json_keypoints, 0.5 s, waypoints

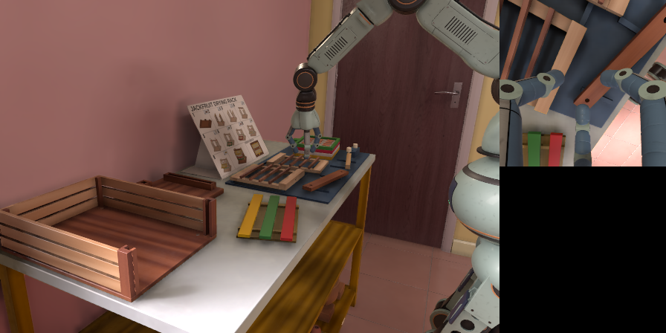R 549 76 926, 5 -19 -98, -99 -10 -3, 46, tips 0 -32 147, 26 15 147, -26 15 147. Base. Camera -15 1200 1253, 55 -78 -30, -82 -58 2
{"arm": {"points": [543.8, 98.8, 1043.1, 582.0, 78.7, 926.4, 516.6, 72.3, 924.6], "thumb": [0.0, -31.7, 146.7], "index": [26.4, 15.2, 146.8], "middle": [-26.4, 15.2, 146.8]}, "base": [0.0, 0.0, 0.000]}

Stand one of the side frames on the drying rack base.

{"arm": {"points": [558.3, 108.8, 1015.7, 600.2, 97.6, 898.8, 533.5, 88.8, 895.2], "thumb": [0.0, -32.1, 146.8], "index": [27.6, 15.8, 147.1], "middle": [-27.6, 15.8, 147.1]}}
